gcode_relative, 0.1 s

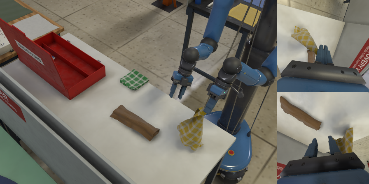R 564 -127 227, 42 5 -91, -67 69 -28, 38. L 610 76 316, 52 0 -85, 85 0 52, 3. Base. Camera 1457 400 1305, -52 -46 -72, -68 74 3

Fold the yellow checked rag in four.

T1 G91 G1 X-8.0 Y1.2 Z-7.9 A1.0 B0.4 C1.8 S37.7
T2 G91 G1 X0.0 Y0.0 Z0.0 A0.0 B0.0 C0.0 S5.5
